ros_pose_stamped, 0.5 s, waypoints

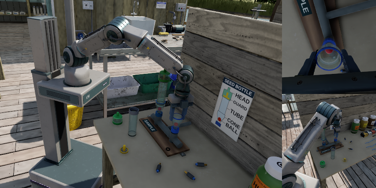R 689 -100 157, 0 -1 -100, 81 58 0, 52. Camera 759 -965 701, -26 85 -46, 94 33 8
pose: {position: {x: 0.6889, y: -0.0999, z: 0.1566}, orientation: {x: 0.458, y: 0.889, z: -0.002, w: 0.001}}
gripper: {position: 0.0523}

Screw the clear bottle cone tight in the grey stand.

pose: {position: {x: 0.6886, y: -0.1009, z: 0.1568}, orientation: {x: 0.861, y: 0.509, z: 0.002, w: 0.002}}
gripper: {position: 0.0474}
